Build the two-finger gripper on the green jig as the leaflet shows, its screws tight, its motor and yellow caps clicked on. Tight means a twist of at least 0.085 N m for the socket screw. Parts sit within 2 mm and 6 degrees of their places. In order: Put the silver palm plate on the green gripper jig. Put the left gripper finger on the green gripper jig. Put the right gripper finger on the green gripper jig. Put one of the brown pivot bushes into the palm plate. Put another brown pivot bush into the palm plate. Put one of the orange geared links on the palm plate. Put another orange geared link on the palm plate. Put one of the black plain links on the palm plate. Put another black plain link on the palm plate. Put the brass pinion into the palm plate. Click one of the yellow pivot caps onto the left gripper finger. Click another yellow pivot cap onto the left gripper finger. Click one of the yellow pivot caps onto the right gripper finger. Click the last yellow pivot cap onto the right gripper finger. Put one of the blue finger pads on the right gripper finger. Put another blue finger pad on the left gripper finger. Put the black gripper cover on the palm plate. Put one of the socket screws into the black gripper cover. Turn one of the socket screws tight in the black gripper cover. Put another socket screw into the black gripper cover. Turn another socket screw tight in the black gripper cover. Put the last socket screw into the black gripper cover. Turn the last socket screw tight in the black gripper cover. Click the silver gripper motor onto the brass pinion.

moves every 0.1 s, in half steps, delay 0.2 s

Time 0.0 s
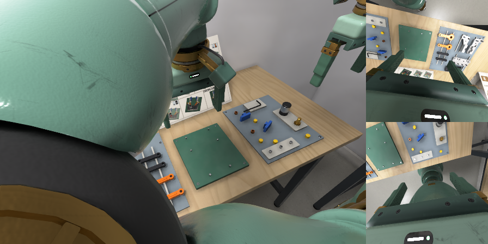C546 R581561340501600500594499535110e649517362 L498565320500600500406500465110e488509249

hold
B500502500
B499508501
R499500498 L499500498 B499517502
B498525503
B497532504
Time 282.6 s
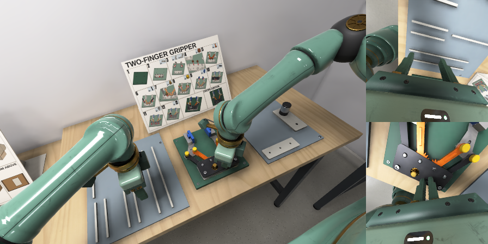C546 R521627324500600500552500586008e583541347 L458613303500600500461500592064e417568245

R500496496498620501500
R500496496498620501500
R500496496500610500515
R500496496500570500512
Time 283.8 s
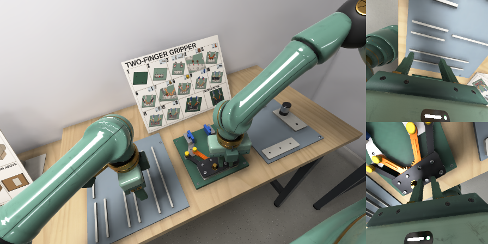C546 R521626324500600500598500518020e579530341 L458613303500600500461500592064e417568245

R499500498502380499500
R500500500502382499500
R500500500500380500500
R502500499500380500500
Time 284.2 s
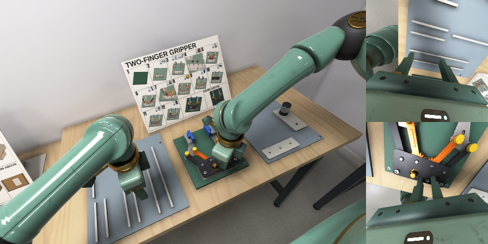C546 R521626324500600500549500587020e583540346 L458613303500600500461500592064e417568245

R500500500500382500500
R500500500500382500500
R500500500502382499500
R500500500503382501500
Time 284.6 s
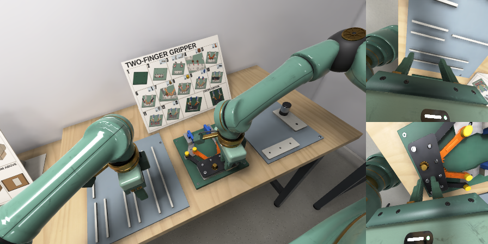C546 R521626324499600500463500593020e586549349 L458613303500600500461500592064e417568245

R499500498500382500500
R502500499500382500500
R500500500500382500500
R500500500500382500500
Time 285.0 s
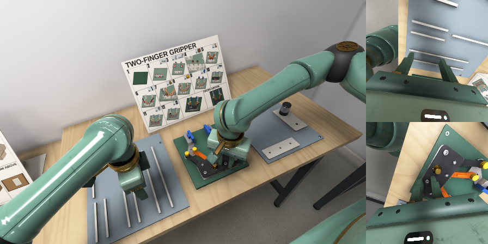C546 R521626324500600499405500530020e588557350 L458613303500600500461500592064e417568245

R499500498500380500500
R502502499501382502500
R502502499501382502500
R500500500502380499500
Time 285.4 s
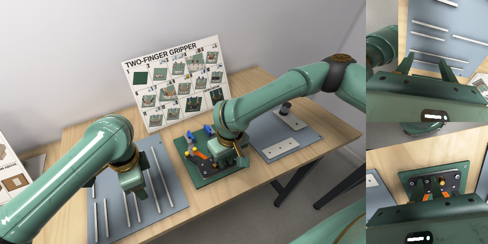C546 R520627324500600499416499446020e588564350 L458613303500600500461500592064e417568245

R499500498502380499500
R499500498500382500500
R502500499500382500500
R502500499500382500500
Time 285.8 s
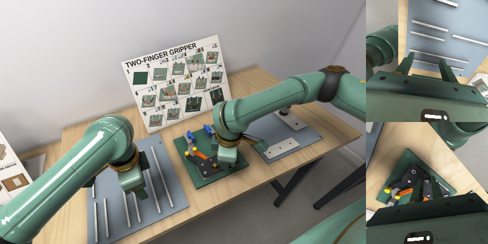C546 R520627324500600500489500401020e589572350 L458613303500600500461500592064e417568245

R501500497500388500500
R499500498500430500500
hold
hold
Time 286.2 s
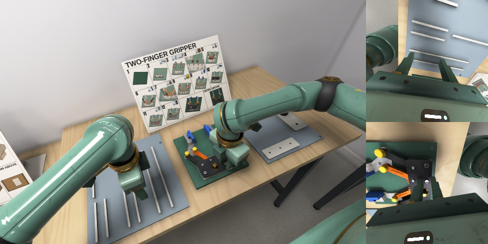C546 R521627324500600500565500424020e589579348 L458613303500600500461500592064e417568245

hold
R500498500500500500480
hold
hold
R502500499
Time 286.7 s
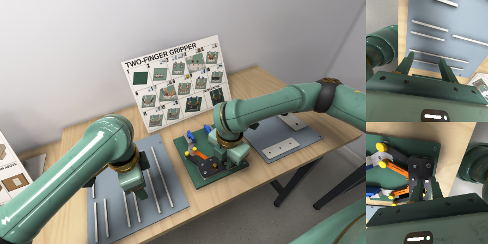C546 R520627324500600500568500427015e589580348 L458613303500600500461500592064e417568245

R502500499500526500500
R502500499500574500500e502482504
R502500499500608500500
R502500499500618500500
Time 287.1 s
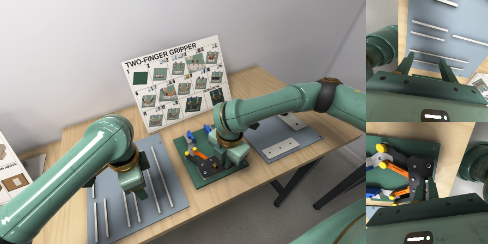C546 R520627324500600500563500422009e589579348 L458613303500600500461500592064e417568245

R502500499500618500500
R502500499500620500500
R501500497500620500500
R501498497500618500500
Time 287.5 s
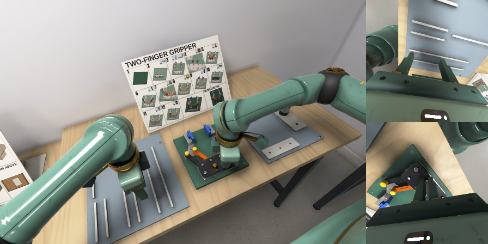C546 R520627324500600500485500401009e589572349 L458613303500600500461500592064e417568245

R501498497500620500500e496470502
R501498497498620501500
R501498497498620501500
R500498496498618501500
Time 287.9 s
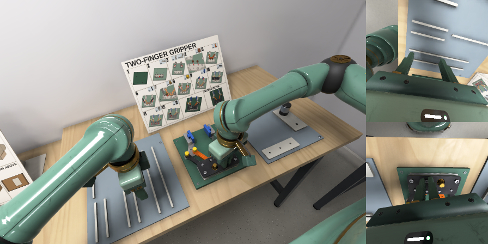C546 R521627325500600500414500449009e589565350 L458613303500600500461500592064e417568245

R500498496499620498500
R500498496497618499500
R500498496498620501500
R500498496500620500500
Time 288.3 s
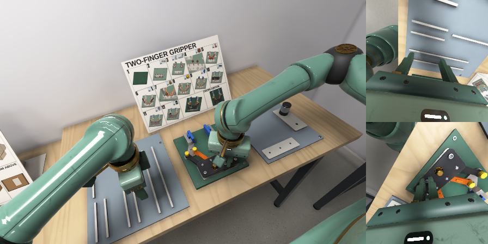C546 R521627325499600500406499534009e588557350 L458613303500600500461500592064e417568245

R501498497500618500500
R501498497498618501500
R501498497498620501500
R501498497498622501500
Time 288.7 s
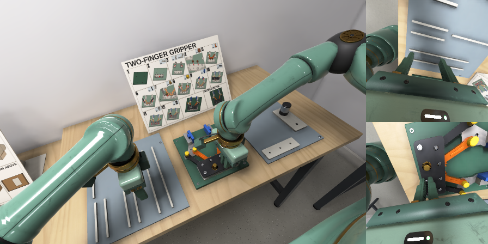C546 R521627324499600500466499594008e586549349 L458613303500600500461500592064e417568245

R500498496500620500500
R500498496500620500500
R500498496498620501500
R498498496498618501500
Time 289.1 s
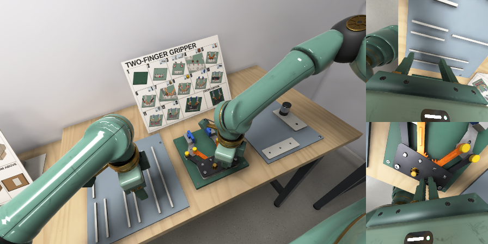C546 R521627324500600501551500586009e583540346 L458613303500600500461500592064e417568245

R498498496498622501500
R499498498500620500500
R499498498500596500500
R500498500500548500500
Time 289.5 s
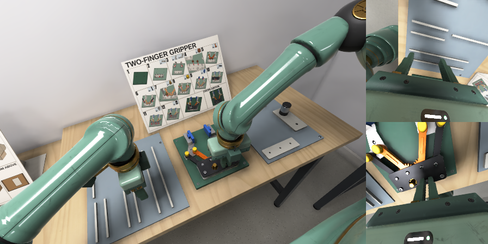C546 R521627324500600500599500515009e579532342 L458613303500600500461500592064e417568245

R500498500500512500514
R500498500500500500512
hold
hold
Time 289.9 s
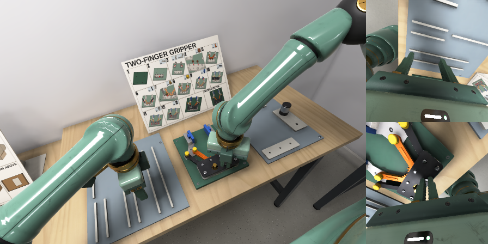C546 R521627324501600500596499471013e576528339 L458613303500600500461500592064e417568245

hold
hold
R502480499
R502458499
R506440504501498502500
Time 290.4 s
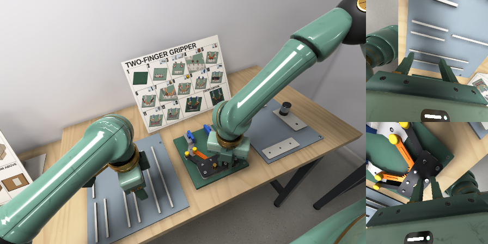C546 R521627324501600500596499472020e576528339 L458613303500600500461500592064e417568245

R518436512500494500522
R545448536500488500500
R572470561500480500500
R589490576500476500500
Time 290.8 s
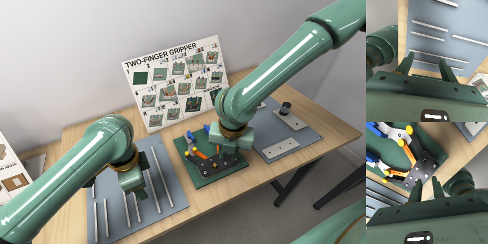C546 R522616325500600500597500474040e582521338 L458613303500600500461500592064e417568245

R595502580499474498500
R595508580501474497500
R598510581501472497500e609548512
R598508583502472499500e611562507
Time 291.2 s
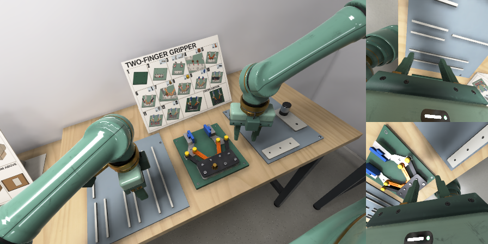C546 R539612340500600500599500490042e604524343 L458613303500600500461500592064e417568245

R599508585502474499500e600554496
R599510585501474497500
R598510581501474497500
R598510583502472499500
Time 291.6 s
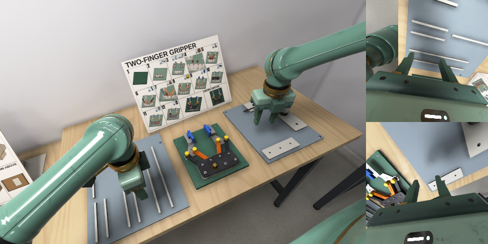C546 R560614358499600500599501510042e628535344 L458613303500600500461500592064e417568245

R596508582502474499500
R586508573501478497500
R569508558501482497500
R545514538501488497500
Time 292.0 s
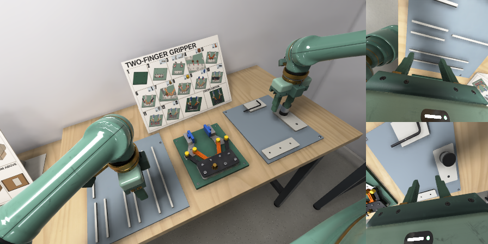C546 R580616375499600500596501530042e642543340 L458613303500600500461500592064e417568245

R525518520502492499500
R509512507
hold
R500500500
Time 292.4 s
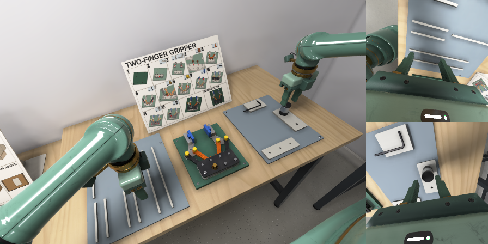C546 R591618384500600500592500539042e645547339 L458613303500600500461500592064e417568245

hold
hold
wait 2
R498518501
R497536503499502498500
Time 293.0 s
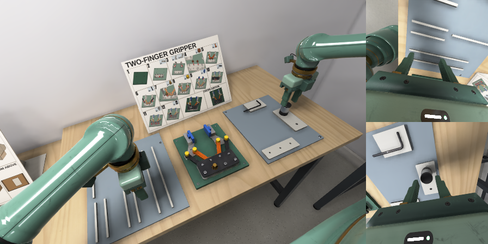C546 R591619385500600501592500539042e645547339 L458613303500600500461500592064e417568245

R499540503
R501530502500500500500
R500516500
hold
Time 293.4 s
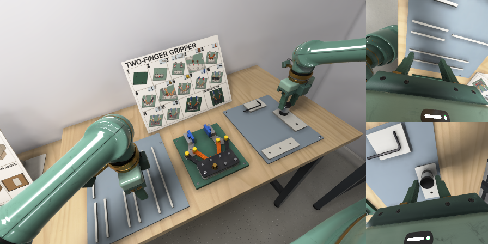C546 R590625385501600500592499539042e644549340 L458613303500600500461500592064e417568245

hold
R499498498500500500460
R501500497500500500460
R501500497500500500461
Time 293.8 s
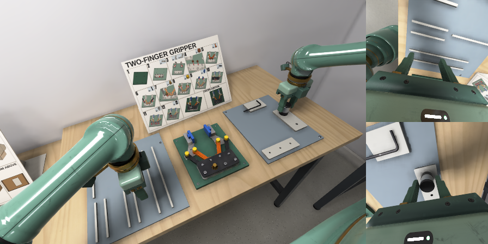C546 R590627385501600500592499539042e643550340 L458613303500600500461500592064e417568245

hold
R500498500
R500488500
R500478500
R501474497
